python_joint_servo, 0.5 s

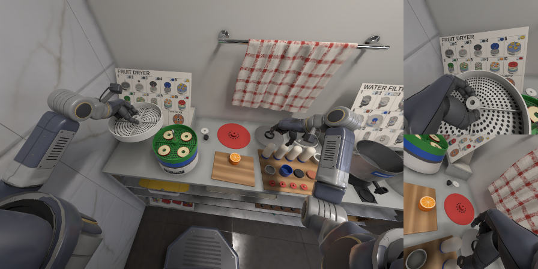R joints 42 42 -23 82 48 -95 -51, 541 -318 993, 6 -4 -100, 72 70 2, 47, tips 15 4 124, 15 89 126, 6 43 74, -10 40 66, -22 39 59. L joints 77 66 -67 108 58 -76 56, 510 322 1095, 19 -38 -91, -89 -45 0, 23, tips 16 -28 124, 24 -65 126, 6 -66 126, -10 -43 55, -22 -42 51. Torso joints 643. Base. Head 5 50. Camera 110 7 1499, 64 6 -77, 9 -100 0
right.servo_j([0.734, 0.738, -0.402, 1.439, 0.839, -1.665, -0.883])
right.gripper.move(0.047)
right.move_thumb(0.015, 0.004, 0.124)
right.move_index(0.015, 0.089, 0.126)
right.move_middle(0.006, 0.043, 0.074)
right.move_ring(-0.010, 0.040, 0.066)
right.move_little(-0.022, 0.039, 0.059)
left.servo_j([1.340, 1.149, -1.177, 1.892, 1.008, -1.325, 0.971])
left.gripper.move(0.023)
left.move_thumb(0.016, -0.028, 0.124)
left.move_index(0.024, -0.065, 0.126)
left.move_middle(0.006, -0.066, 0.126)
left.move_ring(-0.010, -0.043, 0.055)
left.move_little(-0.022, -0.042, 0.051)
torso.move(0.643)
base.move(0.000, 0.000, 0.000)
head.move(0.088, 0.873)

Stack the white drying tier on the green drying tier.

right.servo_j([0.735, 0.735, -0.403, 1.439, 0.838, -1.662, -0.886])
left.servo_j([1.069, 1.169, -1.242, 2.049, 0.809, -1.462, 1.363])
left.gripper.move(0.008)
left.move_thumb(0.017, -0.042, 0.120)
left.move_index(0.023, -0.059, 0.124)
left.move_middle(0.005, -0.058, 0.123)
left.move_ring(-0.010, -0.044, 0.055)
left.move_little(-0.022, -0.042, 0.050)
torso.move(0.644)
head.move(0.090, 0.870)
